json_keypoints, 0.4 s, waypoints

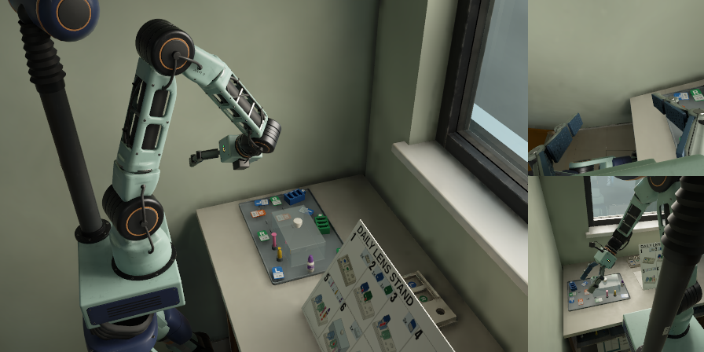R 270 291 263, -33 69 -64, 93 16 -32, 138. Base. Camera 63 -978 1110, 22 79 -58, 96 -29 -4
{"arm": {"points": [310.5, 207.7, 339.5, 196.5, 278.4, 288.1, 344.2, 303.4, 237.8]}, "base": [0.0, 0.0, 0.000]}

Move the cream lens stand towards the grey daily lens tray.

{"arm": {"points": [420.3, 170.3, 321.1, 315.8, 215.1, 237.4, 458.5, 228.2, 198.2]}, "base": [-0.1, 0.0, 0.000]}
